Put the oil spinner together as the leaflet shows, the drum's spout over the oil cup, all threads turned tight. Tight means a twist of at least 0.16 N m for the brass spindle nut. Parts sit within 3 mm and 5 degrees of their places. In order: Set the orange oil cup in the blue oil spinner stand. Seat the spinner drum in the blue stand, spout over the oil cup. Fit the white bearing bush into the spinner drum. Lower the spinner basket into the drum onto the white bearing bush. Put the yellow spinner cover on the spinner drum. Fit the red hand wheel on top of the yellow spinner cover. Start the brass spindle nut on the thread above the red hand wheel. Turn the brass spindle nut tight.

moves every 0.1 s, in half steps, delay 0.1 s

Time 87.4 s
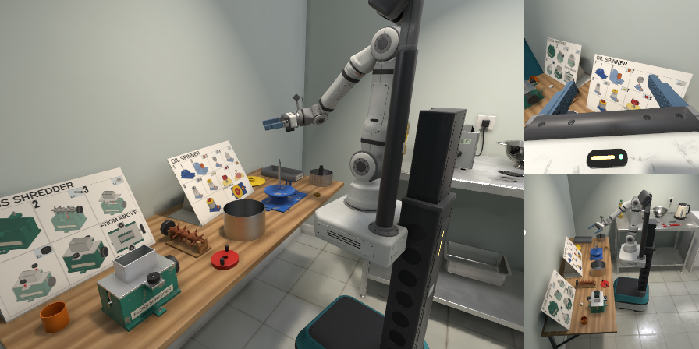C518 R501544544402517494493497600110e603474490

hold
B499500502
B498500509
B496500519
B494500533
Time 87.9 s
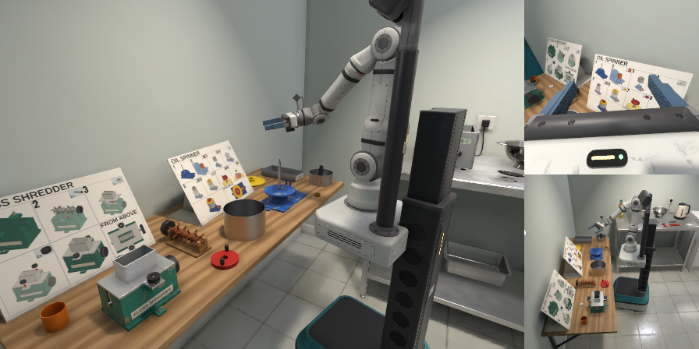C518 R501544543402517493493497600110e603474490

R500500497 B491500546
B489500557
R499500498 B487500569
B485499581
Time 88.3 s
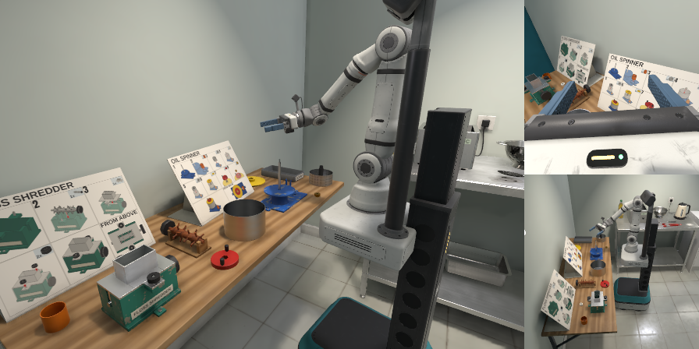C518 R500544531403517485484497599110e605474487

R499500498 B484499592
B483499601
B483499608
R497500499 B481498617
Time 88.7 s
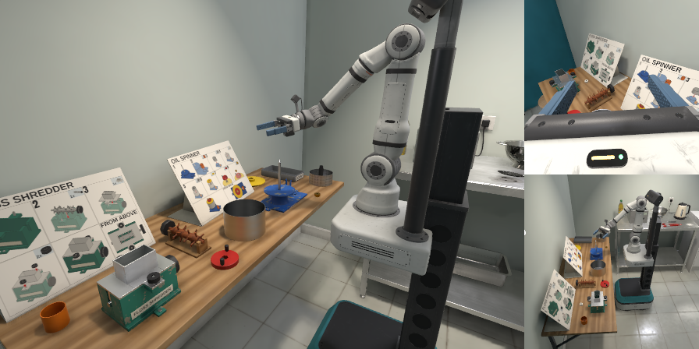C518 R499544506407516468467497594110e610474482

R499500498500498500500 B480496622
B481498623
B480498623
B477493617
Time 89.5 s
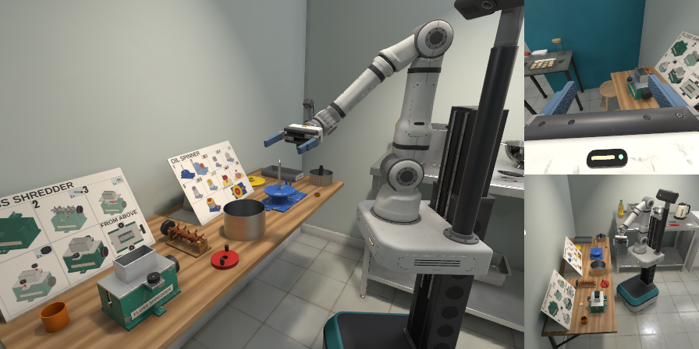C518 R515545437435517426424497565110e624474473

B485499584
R489508487 B485495576
R505496512 B486494567
B491498556
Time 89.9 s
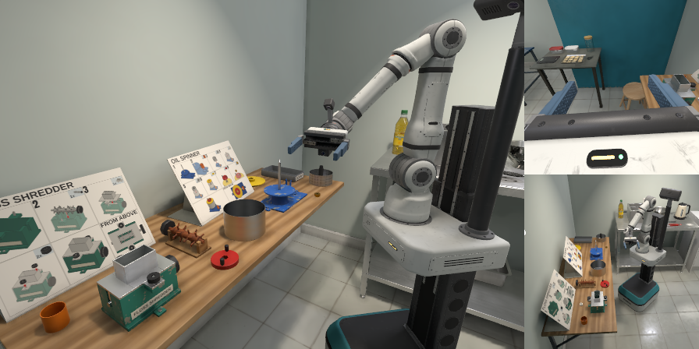C518 R532544418451516415413497550110e631474472

R492506488 B492496546
B494494535
R500496509 B496495527
R495502496500502500500
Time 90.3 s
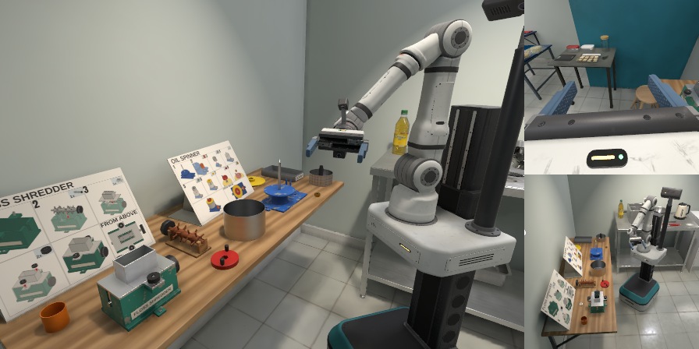C518 R541544407460516410409497541110e635474471

R497500501500502500500 B504495514
B513495520
B522495533
R497502496 B531496550
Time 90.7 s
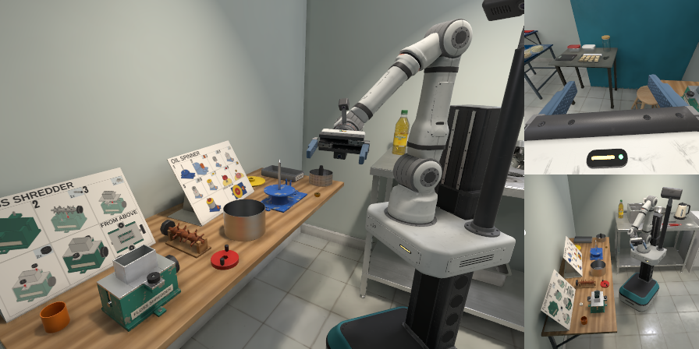C518 R539544405460517410409497540110e634474470

B538498569
B545500586
R499502497 B550502598
R501500498 B556504606
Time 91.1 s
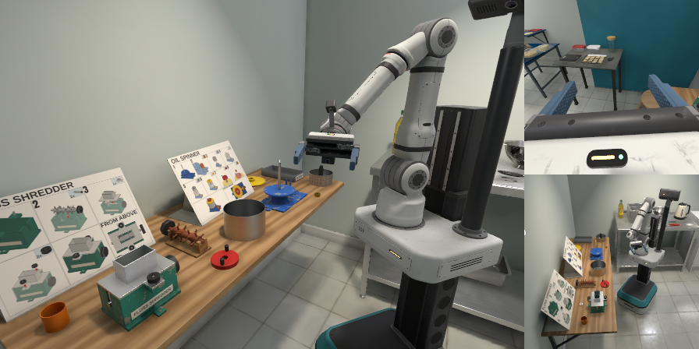C518 R531544391468516407405497532110e621474466

B558505608
B559506608
B558507607
B556509602
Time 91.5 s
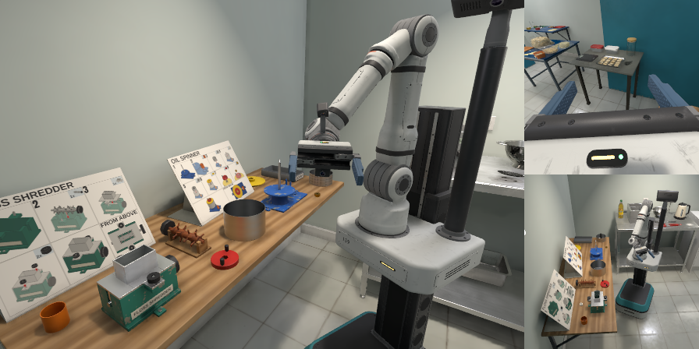C518 R527544365486516402401497514110e603474455

B551509593
B543509581
B537512561
R501502494 B528513537
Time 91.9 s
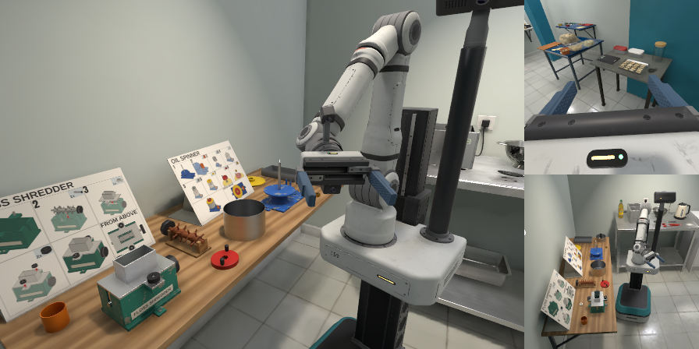C518 R533544339507516402400497492110e586474443

B517511518
R498496513 B508513499
R498500501
hold
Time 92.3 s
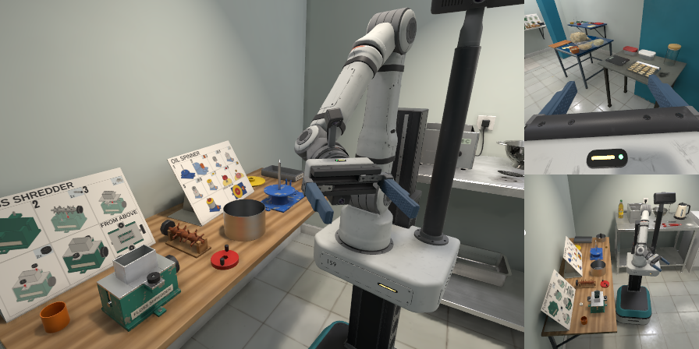C518 R534544330514517402401497485110e580474436

hold
hold
hold
hold
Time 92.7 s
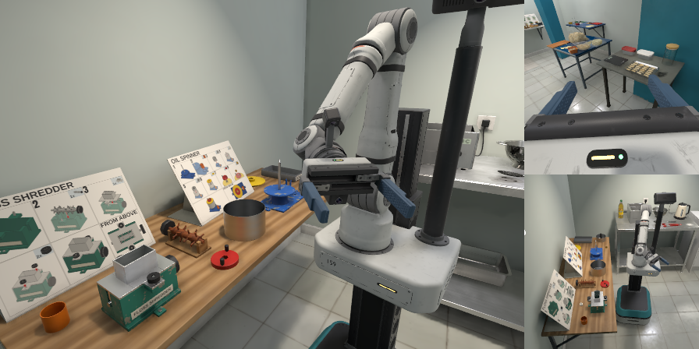C518 R533544331513517402401497486110e579474436

hold
R488506503502506499500 B500500500
R469512507506512499493
R444524511510522496500
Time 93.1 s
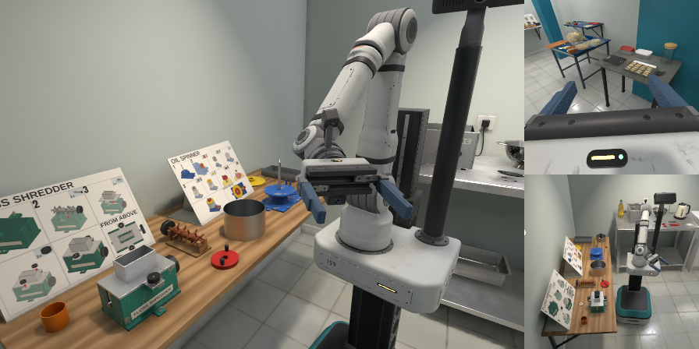C518 R531545331511517402401497489110e579474436

R426530517513532494490
R418538522515536493500
R413540523516538492495
R410542525518538491500
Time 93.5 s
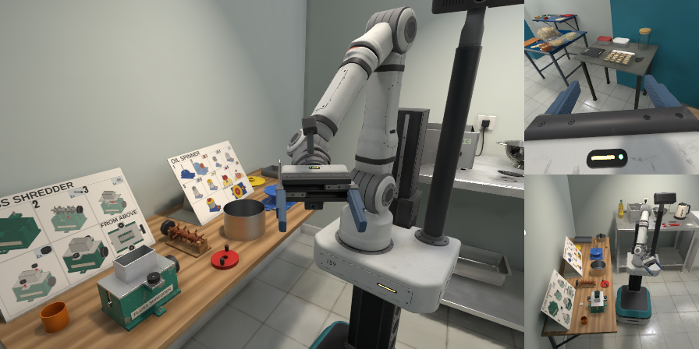C518 R517551335491526404400502510094e578474435

R411540527518536491494
R409540528518536491500
R406542527518536491495
R406542527518536491500
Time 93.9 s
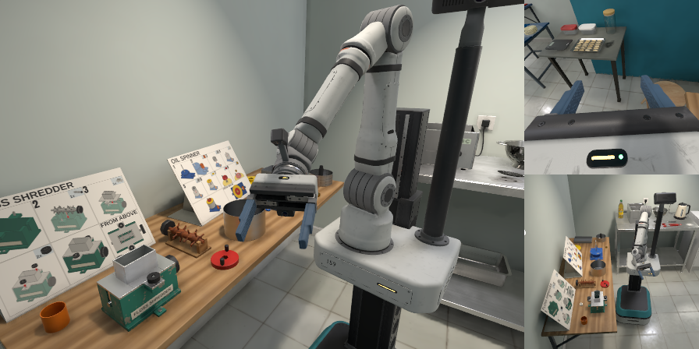C518 R498560340470539413406505535083e574474431

R406544530517536490495
R406544530517536490500
R404542531518536487495
R404544531518536487500
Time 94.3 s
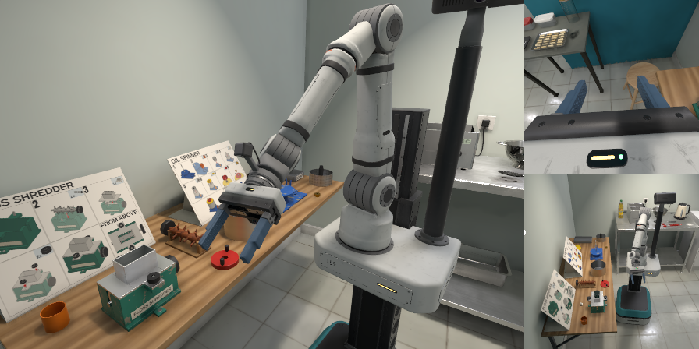C518 R479569346454552428418506557073e566475426

R404544531516536488496
R405544532516536488500
R403542533516536488500
R403544533515536486500
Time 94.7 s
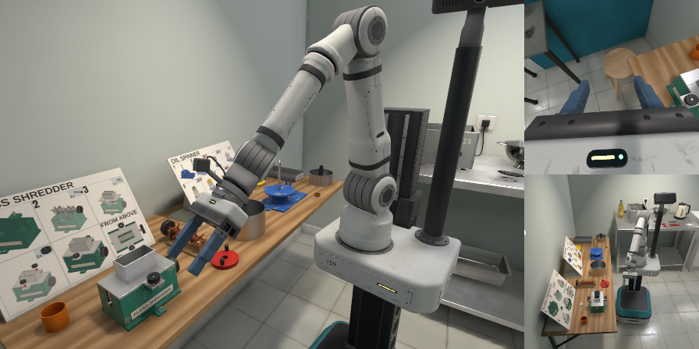C518 R460578353444564447435506576068e554477419

R402544532515536486496
R399542534515538486500
R399542534513538487500
R399542534512538485500
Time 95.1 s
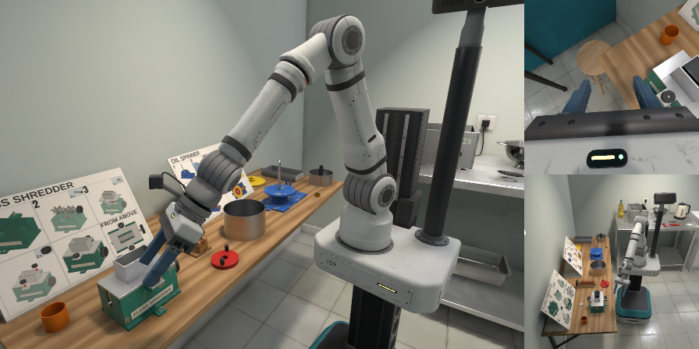C518 R440588360440574470457503590064e540482412

R399544534511536487500
R396544533508538486500
R394546534506538487500
R396546533506538487500
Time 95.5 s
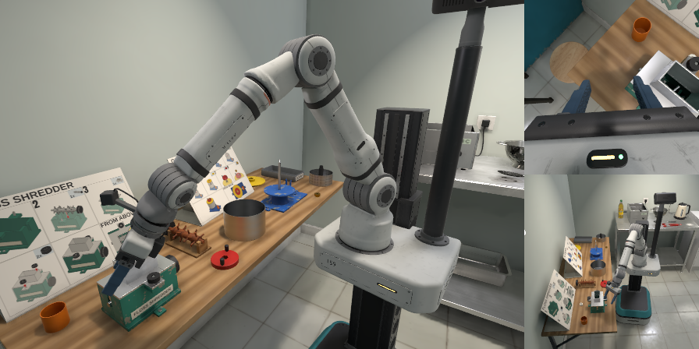C518 R419598367443582490482500598064e523492406

R396546533504538488500
R398546532501536490500
R398546532499536491500
R401544530498534492500
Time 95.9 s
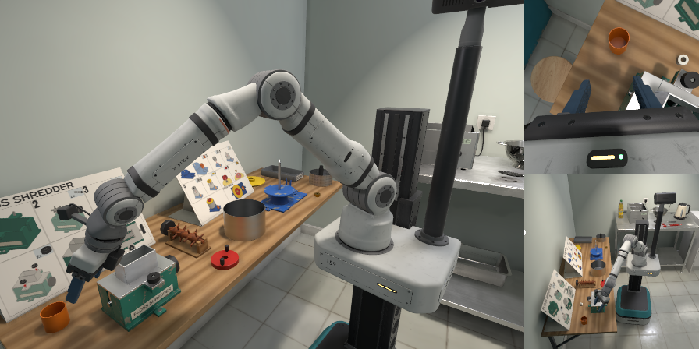C518 R398608374450587506508498600064e505508401

R408542526497530495500
R430532520496524498500
R453520512497516499500
R478506506
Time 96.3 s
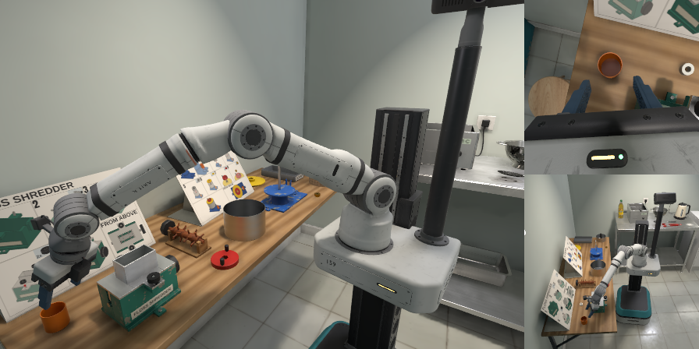C518 R382616379456589513528499596064e491528400

hold
hold
hold
hold
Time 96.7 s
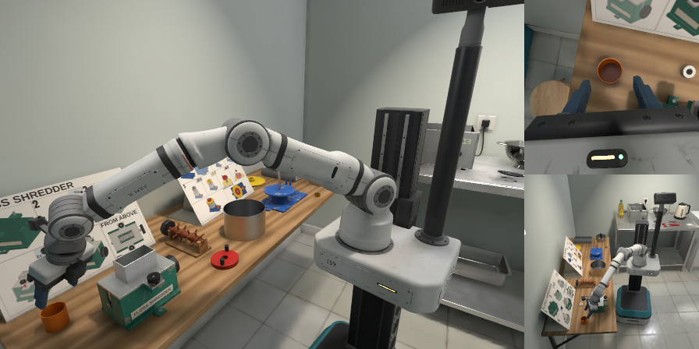C518 R380616379456589514529500596064e489532400

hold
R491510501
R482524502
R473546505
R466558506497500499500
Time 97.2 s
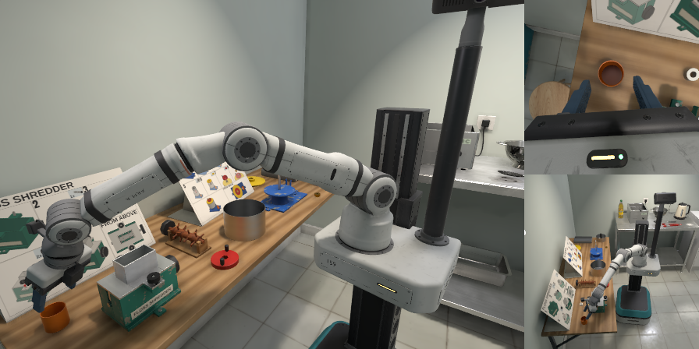C518 R378619380456589514529500596064e488535400

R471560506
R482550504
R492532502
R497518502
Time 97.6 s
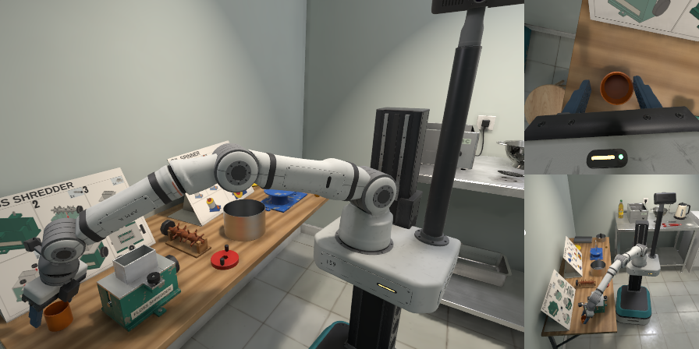C518 R373631381457589513529501596064e483547400

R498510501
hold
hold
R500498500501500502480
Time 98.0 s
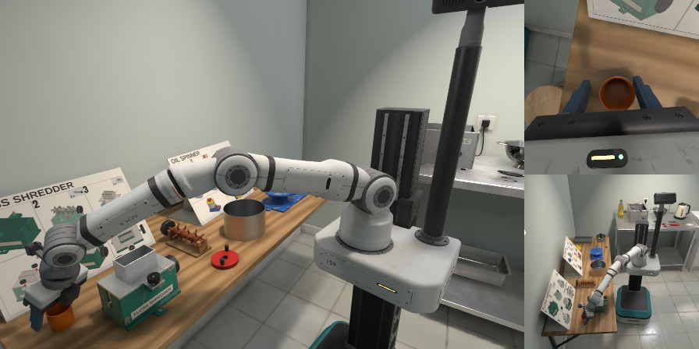C518 R373633381456589513529501596064e482549400

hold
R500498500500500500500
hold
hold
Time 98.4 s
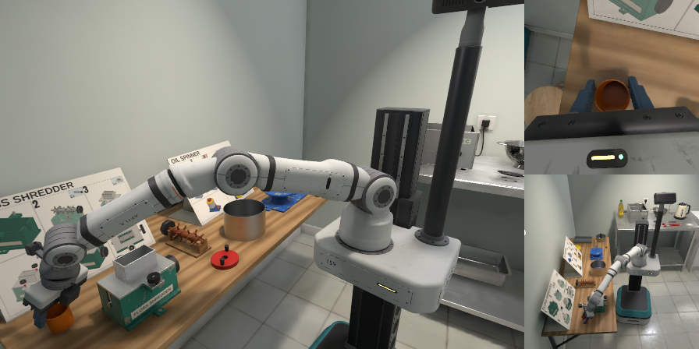C518 R373632381456589513529500596049e483549400

hold
hold
R500500500500500500496
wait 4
R500486500
R501470506500502500500
R509452530500504500500
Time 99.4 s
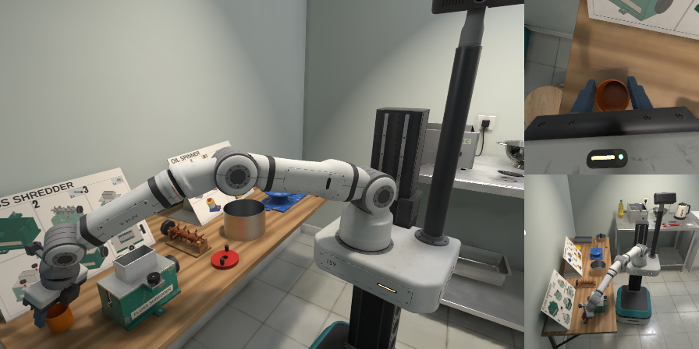C518 R373632381456589513529500596048e483549400

R516444561500508500500
R522446590500512500500
R527456605500516500500
R530464613500518500500
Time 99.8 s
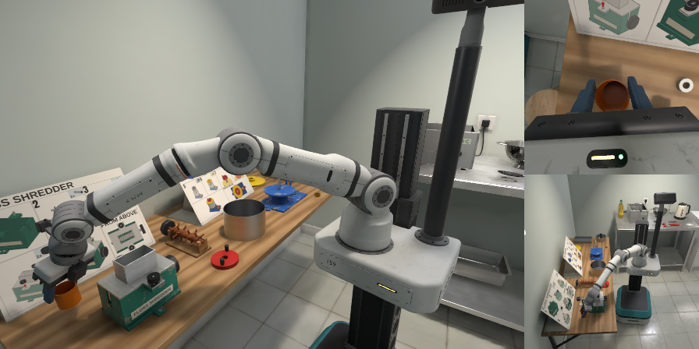C518 R375621391456589515534501594048e485537405

R528464614500518500500
R530464613502516499500
R531464612501516497500
R536466609501518497500
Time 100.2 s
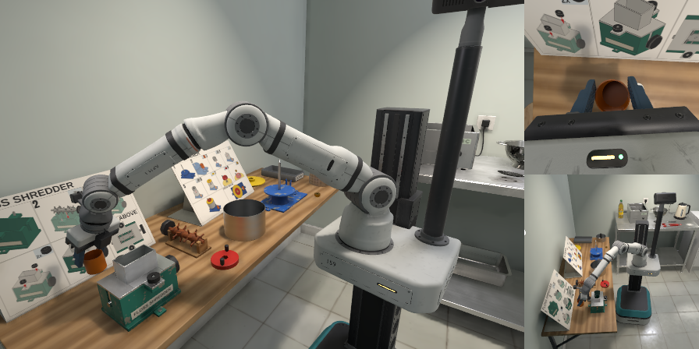C518 R381614414458589520545501589048e490523416

R541468609500518500500
R547472607500518500500
R554474608500518500500
R562476605502518499500
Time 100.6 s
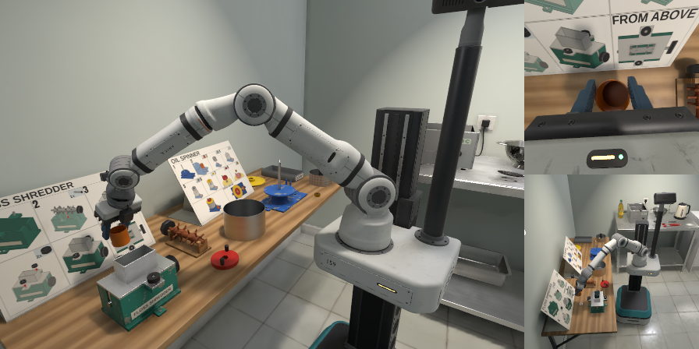C518 R389608436461589524555501583048e495513426

R566478600502520499500
R573482596502520499500
R576486594500520500500
R580488589500518500500
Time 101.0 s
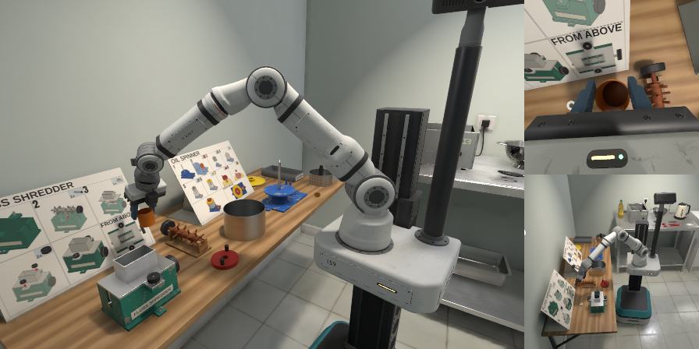C518 R402603457465589530566501575048e504503435

R584488587500518500500
R586490586502520499500
R585490589501520497500
R582492588501520497500
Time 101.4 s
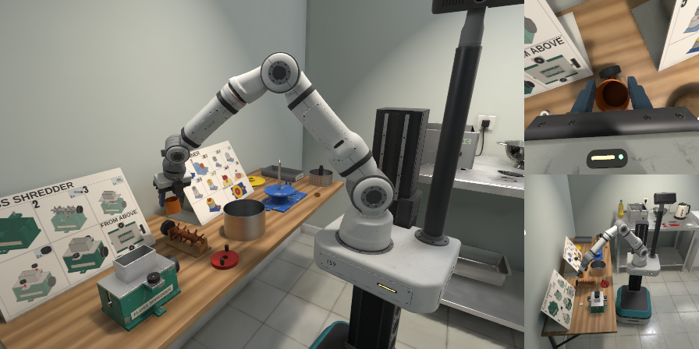C518 R419601475469589534575501566048e514495442

R583494590500520500500
R581494591500520500500
R578496593500520500500
R575498595502520499500
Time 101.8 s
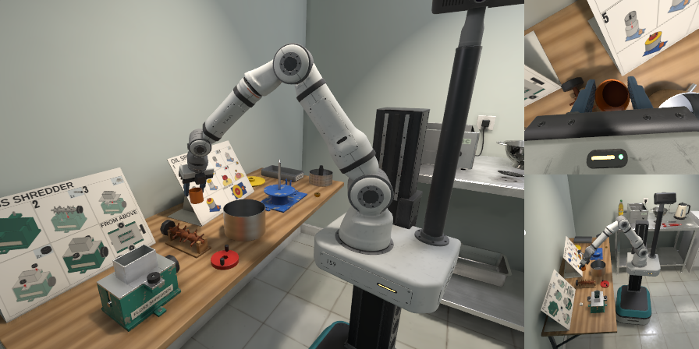C518 R436599493474589538584501555048e522490448

R573500596502520499500
R570502598500522500500
R569504601500522500500
R567506602502522499500
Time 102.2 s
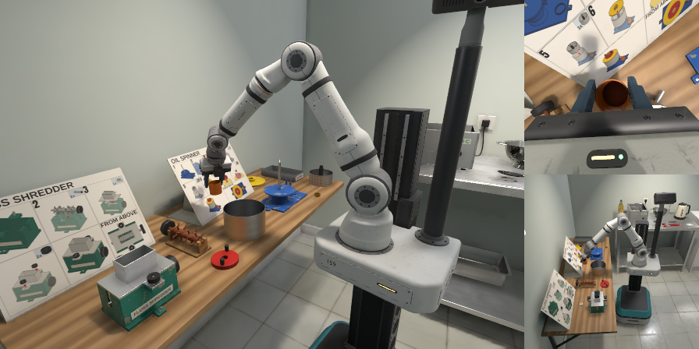C518 R451599513480589541591501542048e528489455

R564506601502522499500
R563506602500522500500
R563508602500522500500
R564506604502522499500
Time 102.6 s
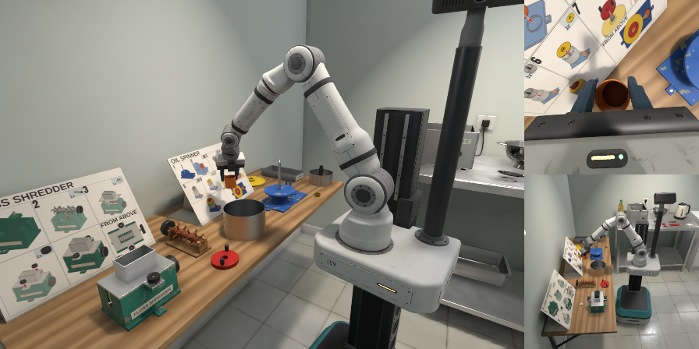C518 R465601534487589543596501528048e531490464

R563508602502522499500
R563506602500522500500
R564506601500522500500
R566508600502522499500
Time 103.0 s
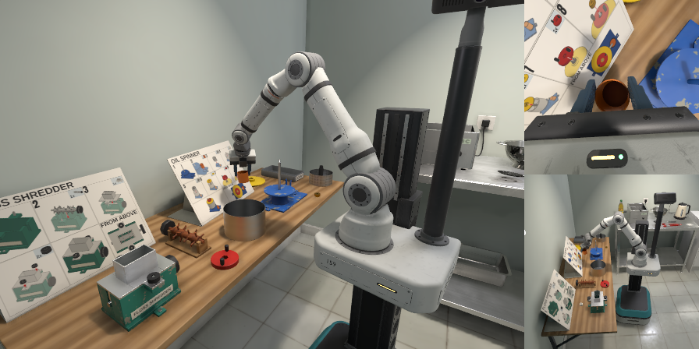C518 R478603555494589545599501512048e533493474

R570512595502522499500
R576514590501524502500
R583516583501524502500
R590522574501522502500
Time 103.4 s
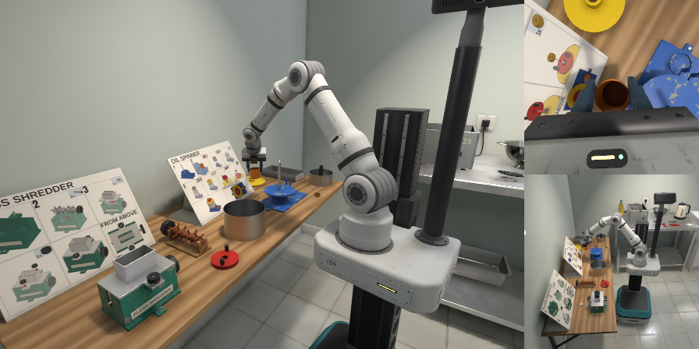C518 R493605575501589546600501496048e536498485

R594526565503522501500
R598530553504522502500
R601530542505520504500
R603534531503520505500
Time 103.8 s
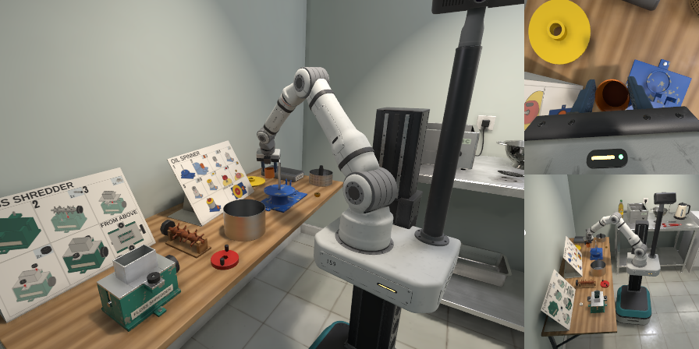C518 R512610588507589546598503481048e542502494

R603536523503520505500
R602538517502520503500
R595538510504518502500
R560540487504512502500
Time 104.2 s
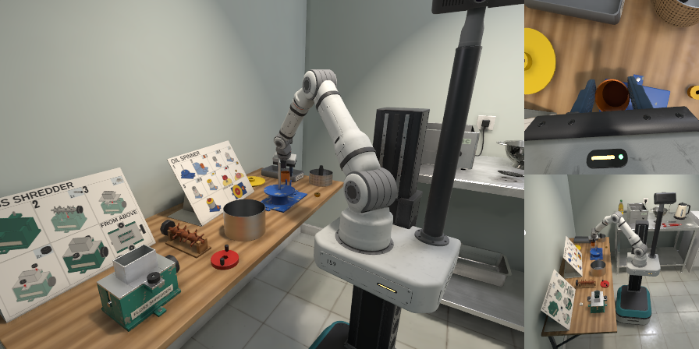C518 R533618594510588546594507467048e550504499

R520538467501508502500
R492526465
R488514477
R493504488500500500500
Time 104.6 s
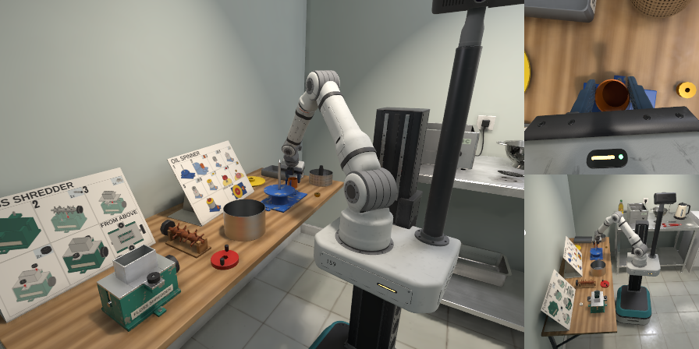C518 R540625589512588547592508461048e552505500

hold
hold
hold
R499504498498498501500
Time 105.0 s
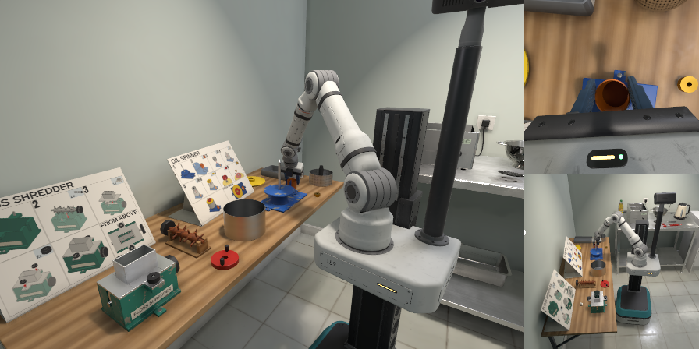C518 R539625588512588547592508461048e551504500

R496510493497494502500
R494518487493490504500
R495522484490488504500
R495520489
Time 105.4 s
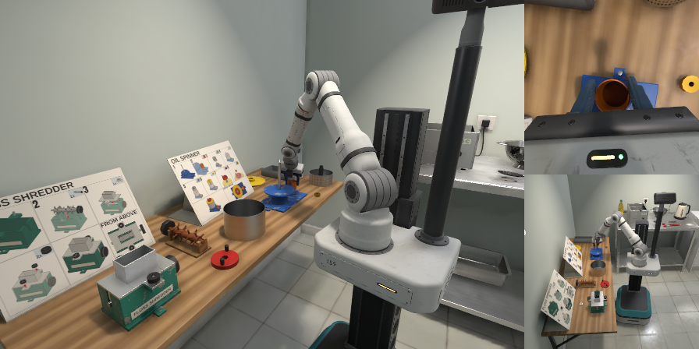C518 R538627586509589545593509464048e551505500

R497516495498496501500
R497510499
R500506500
hold
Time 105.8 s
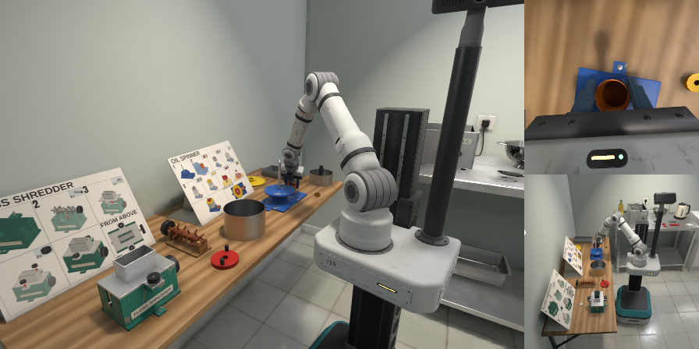C518 R538630585506590543594509468048e552506501

hold
R500500500
hold
hold
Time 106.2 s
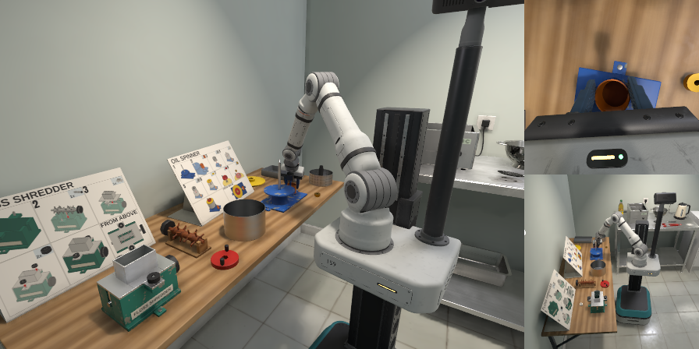C518 R538630585506590543594509468048e552506501

hold
R500500500500500500510
hold
hold
hold
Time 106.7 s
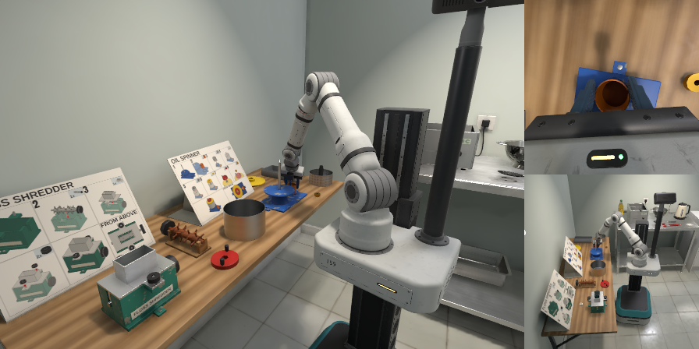C518 R538631585506590543594509468052e552506501

hold
R500490500
R500478500
R502454487502494499500
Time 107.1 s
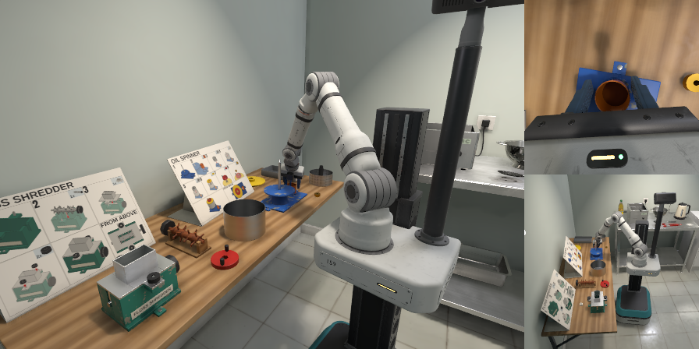C518 R538629585506590543594509468058e552506501

R507434470503486498492
R512428443505478497500
R516438420504470495487
R514450405504464495500
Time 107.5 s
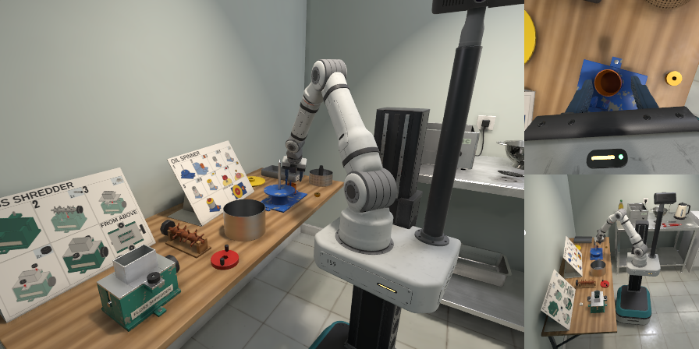C518 R539617577503589546597508479053e555497492

R507454400506462494491
R498462401507460496500
R490470403505460497496
R483478407503462498500
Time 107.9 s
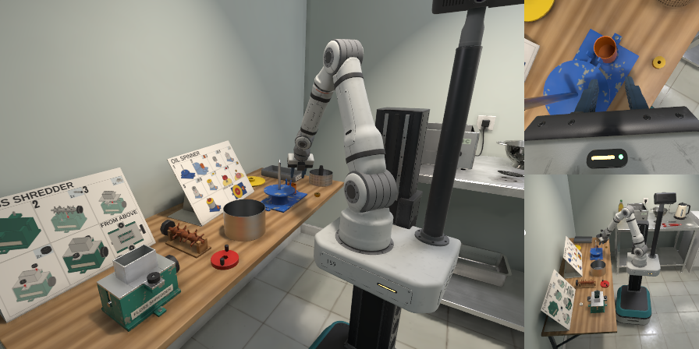C518 R540608557492587549600505506036e561484474

R475484412503462498497
R466492418502462499500
R466498425502464499500
R461502432502466499500
